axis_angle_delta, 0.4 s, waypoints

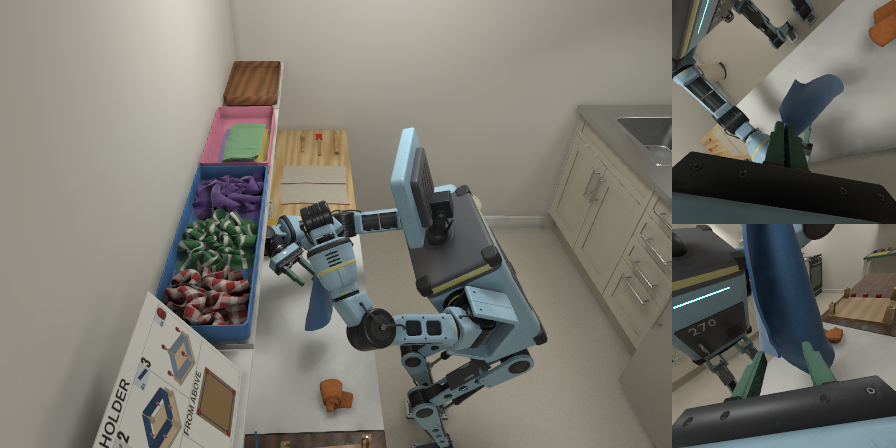R 538 -21 219, -71 66 -26, 68 73 0, 50. L 477 68 407, -15 -40 -91, 75 55 -36, 3. Base. Camera 520 1128 1348, -5 -78 -62, -100 5 2

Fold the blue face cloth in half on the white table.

right position: -1.4 1.2 -0.5; rotation: 0.98 0.11 -0.14 0.1
left position: 0.0 0.0 0.0; gripper: 0.5
base: 0.0 0.0 0.0
